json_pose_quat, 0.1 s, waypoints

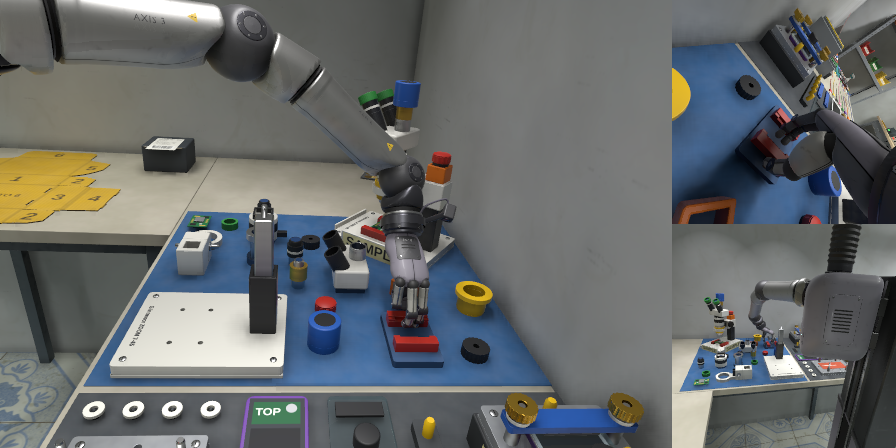R 286 -603 32, -1 0 -100, -95 -31 0, 29, tips 12 18 104, 19 60 105, 5 60 105, -9 34 56. Base. Camera -267 -604 413, 89 19 -42, 24 -97 7
{"arm": {"position": [0.286, -0.603, 0.032], "rotation": [0.001, 0.810, -0.587, -0.003], "gripper": 0.029, "thumb": [0.012, 0.018, 0.104], "index": [0.019, 0.060, 0.105], "middle": [0.005, 0.060, 0.105], "ring": [-0.009, 0.034, 0.056]}, "base": [0.000, 0.000, 0.000]}

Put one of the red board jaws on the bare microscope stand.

{"arm": {"position": [0.286, -0.603, 0.024], "rotation": [0.001, 0.813, -0.582, 0.000], "gripper": 0.011, "thumb": [0.012, 0.026, 0.104], "index": [0.019, 0.054, 0.105], "middle": [0.005, 0.053, 0.105]}, "base": [0.000, 0.000, 0.001]}
